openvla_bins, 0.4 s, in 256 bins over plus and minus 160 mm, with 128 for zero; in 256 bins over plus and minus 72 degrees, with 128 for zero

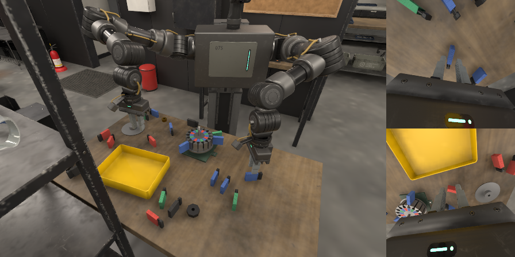R -222 -9 830, 1 80 60, -92 -22 31, 25. L 220 143 753, 1 80 60, -7 -60 80, 25. Base. Camera 641, -1 -80 -60

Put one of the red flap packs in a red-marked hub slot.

68 150 161 128 114 117 57 128 128 128 128 128 128 57 128 128 128
